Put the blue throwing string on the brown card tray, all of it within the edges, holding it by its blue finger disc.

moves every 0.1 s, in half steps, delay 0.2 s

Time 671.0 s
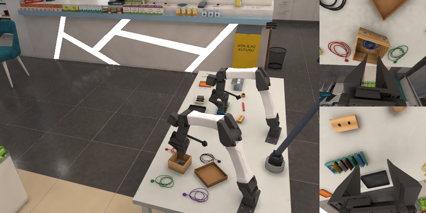C531 R598754656503600498451499413075 L521761549473596499464489407028

hold
hold
L501516501494498495500
L504528501491498489500
L506538503488500486500
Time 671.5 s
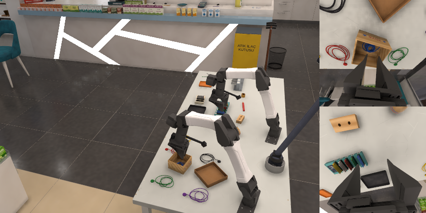C531 R598754656503600498451499413075 L521762549475597497464488408028

L509538503490500485500
L509536503490500485500
L509536503490500485500
L507536501491498486500
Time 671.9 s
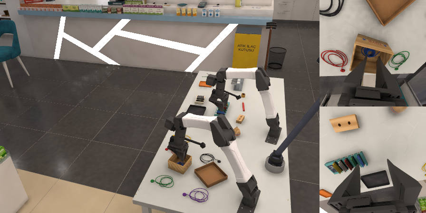C531 R598754656503600498451499413075 L522769549483598491463485408028

L510534501491498486500
L511530502490500488500
L508528500491500489500
L508524500493500490500
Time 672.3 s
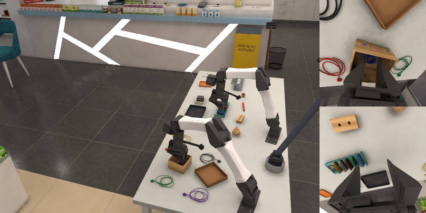C531 R598754656503600498451499413075 L523774548490598485462482409028

L508522500494498492500
hold
hold
L506506503498500496500
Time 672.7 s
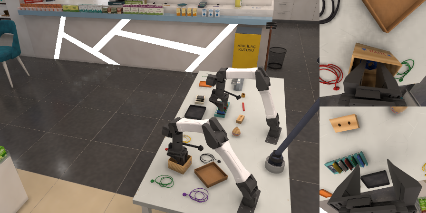C531 R598754656503600498451499413075 L524778548494598481461480410028

hold
hold
hold
hold
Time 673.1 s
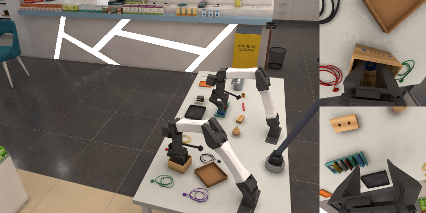C531 R598754656503600498451499413075 L524778548495598480461480410028

hold
hold
L506506503498500496494
hold
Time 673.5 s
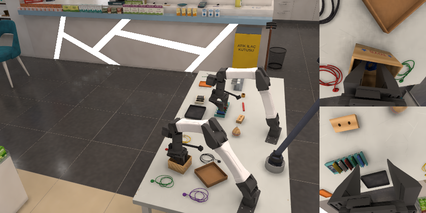C531 R598754656503600498451499413075 L524778548495598480461480410028

L506506503498500496494
hold
L506506503500500497494
hold
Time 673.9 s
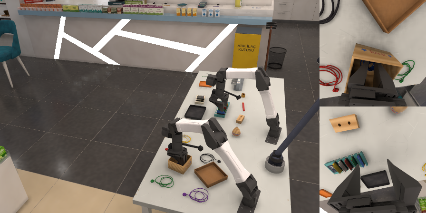C531 R598754656503600498451499413075 L524778548495598480461480410016

L506506503500500497497
hold
L506506503500500497497
hold
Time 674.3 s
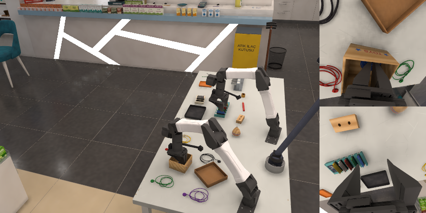C531 R598754656503600498451499413075 L524778548495598480461480410005

hold
L504506504500500497504
hold
L504506504
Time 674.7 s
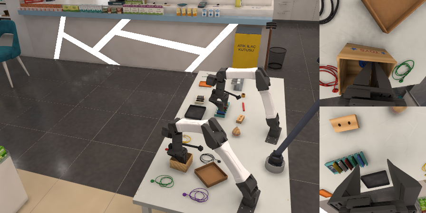C531 R598754656503600498451499413075 L524778548495598480461479410004

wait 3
L504480507504500501500
L503450511510500507500
L502410516519500515500
L501376520525500523500
L502356518531500529500
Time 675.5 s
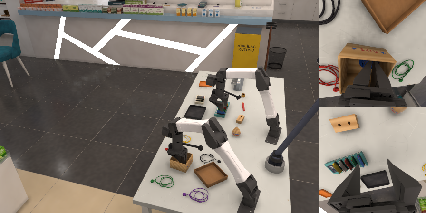C531 R598754656503600498451499413075 L524775548493598482461481410004

L505354515532500530500
L506358511532502530500
L507362510532502530500
L504364507532502530500
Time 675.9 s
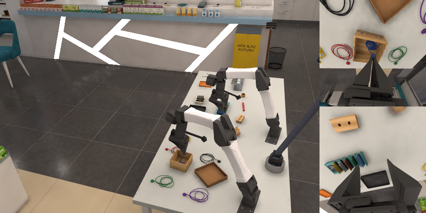C531 R598754656503600498451499413075 L523750551475597500464491407004

L504360504534500531500
L504358504535500533500
L506356503535502533500
L507356501535502533500
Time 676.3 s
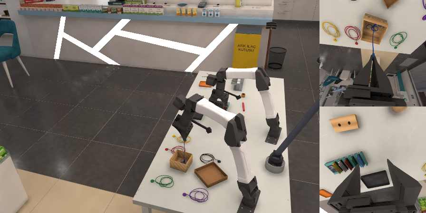C531 R598754656503600498451499413075 L523727552457589517464501407004

L508356500535502533500
L510358498534502531500
L510360495534502531500
L510368493534502531500
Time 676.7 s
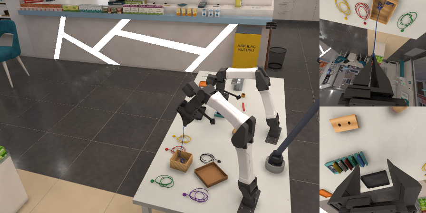C531 R598754656503600498451499413075 L523702551440573534463513408004

L510378493534502531500
L507382496534502534500
L504380496537502537500
L505376494537504537500
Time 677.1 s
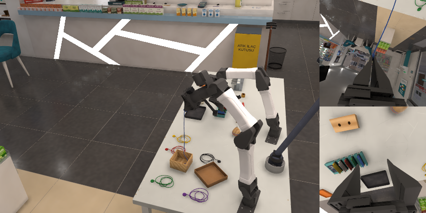C531 R598754656503600498451499413075 L524680551429552547459523412004

L507380496534504537500
L507384496532502536500
L508386494532502536500
L510388493531504534500
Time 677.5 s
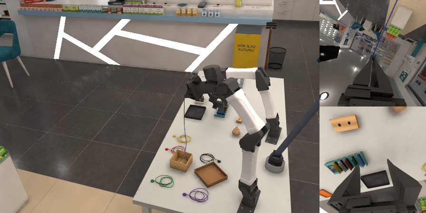C531 R598754656503600498451499413075 L524660551421524556452532418004

L510390493531504534500
L508392491531504534500
L510388490531504537500
L515390487529504536500
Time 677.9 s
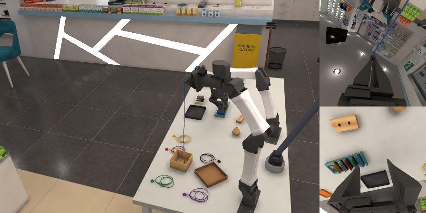C531 R598754656503600498451499413075 L524641551419496559444537426004

L519392485529504536500
L528392479531504534500
L536388473532504536500
L547390470532506536500
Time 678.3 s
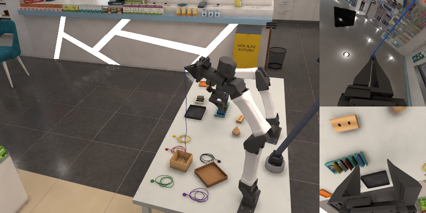C531 R598754656503600498451499413075 L525622549424469557435537433004

L554390466531506537500
L565392460531506537500
L571394454531508537500
L573400454534510537500
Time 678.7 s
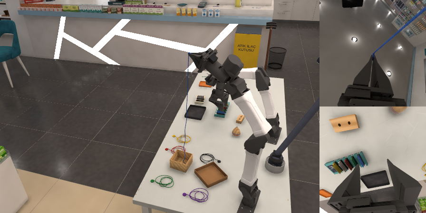C531 R598754656503600498451499413075 L531605546434445551426534442004

L575406455534510537500
L572414455532508536500
L571424459529510536500
L572428458529510536500
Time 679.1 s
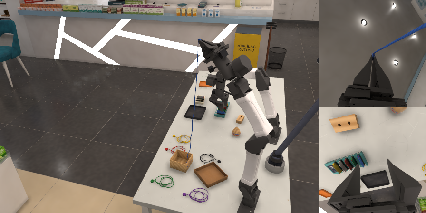C531 R598754656503600498451499413075 L542588538450423540417528451004

L568436462529510536500
L558452470531510534500
L547470479526510530500
L535490489515508519500
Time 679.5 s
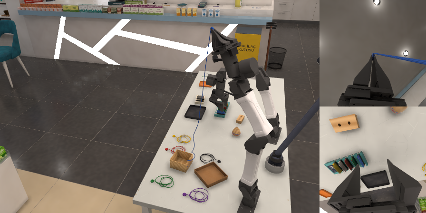C531 R598754656503600498451499413075 L553576531470408525410518460004

L525500494504506507500
L520504497
L518502495500504503500
L515500492500504503500
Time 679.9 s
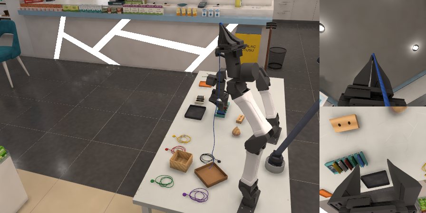C531 R598754656503600498451499413075 L559574528480404517407513465004

hold
hold
hold
hold
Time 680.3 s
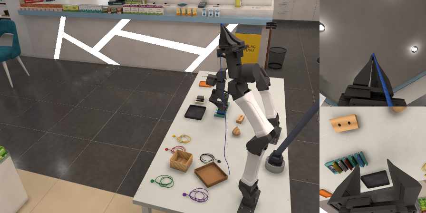C531 R598754656503600498451499413075 L559574528480404518407513466004

hold
hold
hold
hold
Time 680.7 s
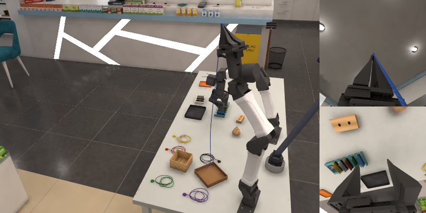C531 R598754656503600498451499413075 L559574528480404518407513466004

hold
hold
hold
hold
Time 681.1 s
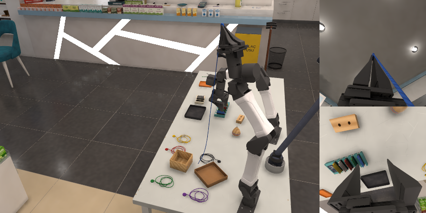C531 R598754656503600498451499413075 L559574528480404518407513466004

hold
hold
hold
hold
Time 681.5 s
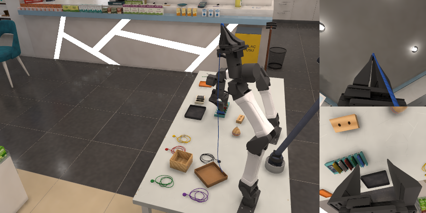C531 R598754656503600498451499413075 L559574528480404518407513466004

hold
hold
hold
hold
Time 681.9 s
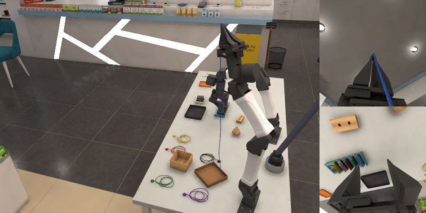C531 R598754656503600498451499413075 L559574528480404518407513466004

hold
hold
hold
hold
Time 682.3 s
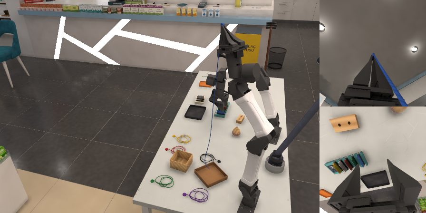C531 R598754656503600498451499413075 L559574528480404518407513466004

hold
hold
hold
hold
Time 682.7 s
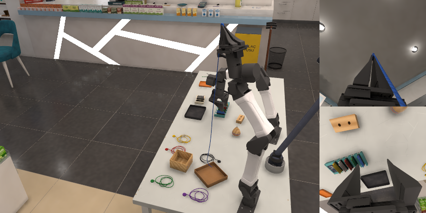C531 R598754656503600498451499413075 L559574528480404518407513466004

hold
hold
hold
hold
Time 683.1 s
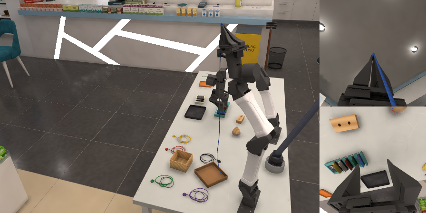C531 R598754656503600498451499413075 L559574528480404518407513466004

hold
hold
hold
hold
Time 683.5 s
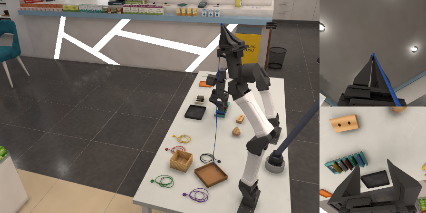C531 R598754656503600498451499413075 L559574528480404518407513466004

hold
hold
hold
hold
